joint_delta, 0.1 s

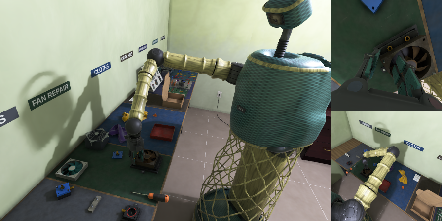R joints 100 33 50 97 -82 -57 -40, 733 -165 65, -7 -1 -100, -99 -14 7, 44. Torso joints 818. Base. Camera 941 659 858, -36 -80 -48, -92 38 6

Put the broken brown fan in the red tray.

R499500500499500501499460 B500500500
